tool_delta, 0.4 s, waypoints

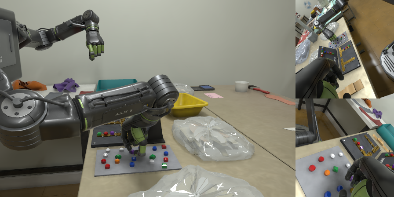R -41 316 644, 0 100 1, -57 -1 82, 11, tips 17 29 107, 17 66 108, 6 43 74, -10 40 66, -21 39 59. L -258 100 1159, 0 100 0, -32 0 95, 17, tips 17 -25 106, 17 -70 108, 6 -44 74, -10 -40 66, -21 -39 59. Base. Camera 1098, 0 23 97, 100 0 0

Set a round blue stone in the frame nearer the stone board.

R498499522501500498501t500500500i500500500m500500500r500500500l500500500 L500500500500500500501i500500500m500500500r500500500l500499499 B500500500
